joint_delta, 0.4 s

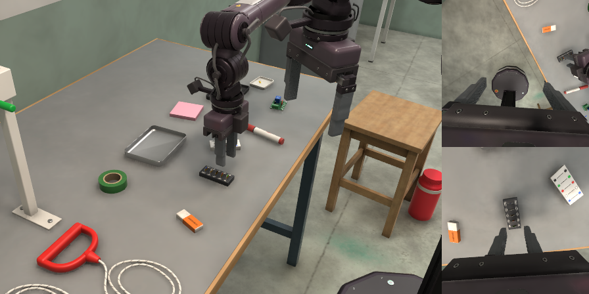R joints 76 47 -85 80 -83 -6 1, 528 -274 66, -2 4 -100, -85 -52 -1, 33. L joints 144 -9 -140 84 -33 58 -171, 511 -31 309, 0 0 -100, 0 -100 0, 110. Torso joints 758. Camera 930 468 655, -38 -74 -56, -90 44 4

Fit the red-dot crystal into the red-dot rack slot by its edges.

R523486459486515514469500 L500500500499500501500500
